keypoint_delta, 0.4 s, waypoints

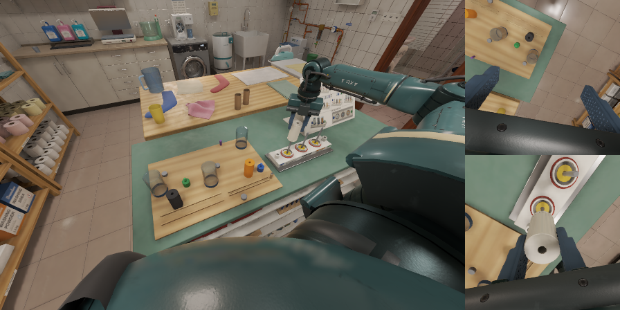R 254 373 518, 0 100 -1, 94 0 -34, 37. L -242 -7 222, 0 100 0, -82 0 -57, 110. Base. Head -34 46. Camera 562, 0 72 70, 100 0 0

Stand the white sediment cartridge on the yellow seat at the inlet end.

R500524500504500497495500501 B500500500 E501499
